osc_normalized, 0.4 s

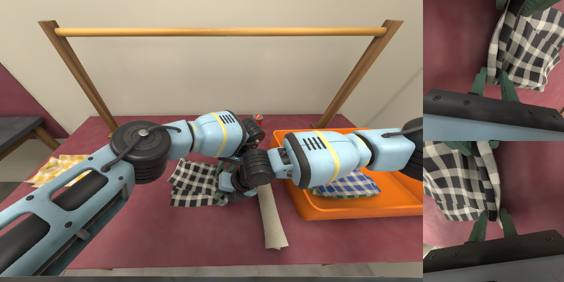R 408 -39 829, 5 36 -93, -3 -93 -36, 28. L 521 -48 826, -4 35 -94, 4 94 35, 28. Base. Head 0 45. Camera 195 0 1314, 71 0 -70, 0 -100 0

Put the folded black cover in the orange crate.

[-0.003, -0.115, 0.038, -0.139, -0.001, -0.002, 0.49, -0.001, -0.116, 0.042, -0.126, 0.001, -0.003, 0.49, 0.000, 0.000, 0.000, 0.000, 0.000]
